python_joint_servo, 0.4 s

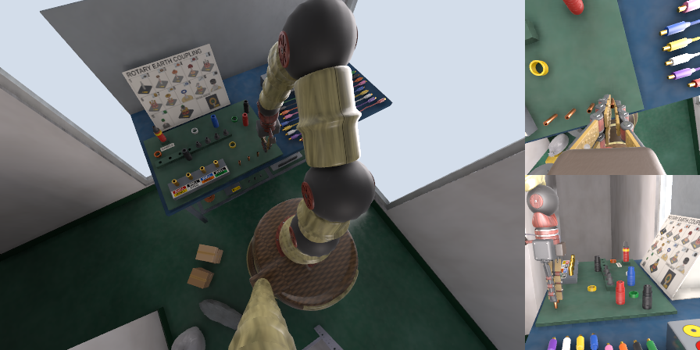R joints 14 10 34 108 0 27 0, 476 -112 924, 1 0 -100, -25 -97 0, 6. Torso joints 268. Camera 30 161 1737, 36 -20 -91, -48 -88 0
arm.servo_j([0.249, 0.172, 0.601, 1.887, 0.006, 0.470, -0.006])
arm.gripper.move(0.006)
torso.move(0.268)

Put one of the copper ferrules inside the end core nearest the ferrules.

arm.servo_j([0.211, 0.096, 0.568, 1.923, 0.013, 0.525, -0.031])
arm.gripper.move(0.000)
